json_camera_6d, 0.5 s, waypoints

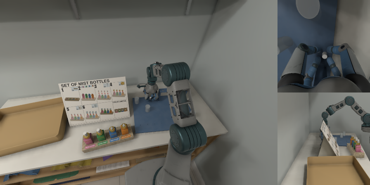R 96 44 944, 1 72 70, 62 -55 56, 35, tips 0 -26 157, 26 0 157, 0 28 157, -26 0 158. Base. Camera 717, 0 -72 -70
{"arm": {"position": [0.096, 0.044, 0.944], "rotation": [-0.781, -0.432, 0.451, 0.625, -0.548, 0.557], "gripper": 0.035, "thumb": [0.000, -0.026, 0.157], "index": [0.026, 0.000, 0.157], "middle": [0.000, 0.028, 0.157], "ring": [-0.026, 0.000, 0.158]}, "base": [0.000, 0.000, 0.000]}

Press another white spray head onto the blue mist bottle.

{"arm": {"position": [0.100, 0.040, 0.948], "rotation": [-0.781, -0.432, 0.451, 0.624, -0.548, 0.557], "gripper": 0.036, "thumb": [0.000, -0.025, 0.157], "index": [0.027, 0.000, 0.157], "middle": [0.000, 0.028, 0.157], "ring": [-0.027, 0.000, 0.158]}, "base": [0.000, 0.000, 0.000]}
